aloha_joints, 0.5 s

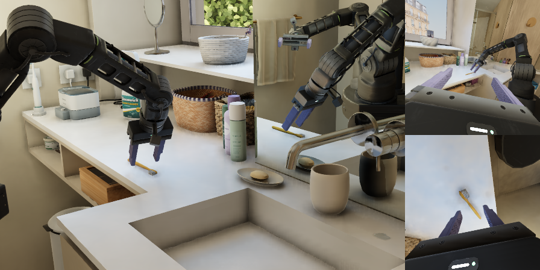R joints -57 -25 -108 105 1 52 82, 362 -518 37, 47 35 -81, -60 80 0, 60. L joints -89 -45 -90 129 26 54 70, 384 58 238, 2 -100 -7, -100 -1 -7, 110. Torso joints 506. Camera -971 -989 490, 94 21 -27, 21 -98 -4
[-1.552, -0.784, -1.567, 2.245, 0.459, 0.947, 1.218, 1.00, -0.994, -0.434, -1.889, 1.833, 0.025, 0.915, 1.424, 0.54, 0.506]

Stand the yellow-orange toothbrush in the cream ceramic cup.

[-1.552, -0.783, -1.567, 2.245, 0.459, 0.947, 1.218, 1.00, -1.048, -0.462, -1.926, 1.839, -0.002, 0.881, 1.445, 0.18, 0.506]
